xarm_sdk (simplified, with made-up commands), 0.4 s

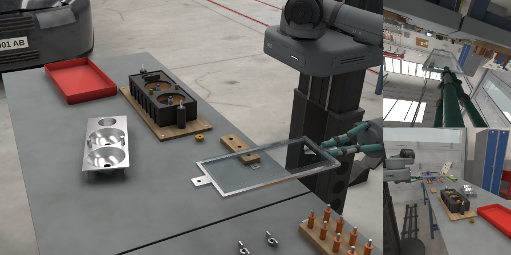R 268 408 114, 100 -1 2, 2 54 -84, 15. Base. Camera 946 1074 667, -37 -80 -48, -91 42 0
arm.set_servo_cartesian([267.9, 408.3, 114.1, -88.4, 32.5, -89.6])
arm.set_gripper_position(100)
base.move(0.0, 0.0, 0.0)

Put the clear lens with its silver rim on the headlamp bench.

arm.set_servo_cartesian([267.2, 410.0, 33.5, -88.0, 32.6, -88.9])
arm.set_gripper_position(0)
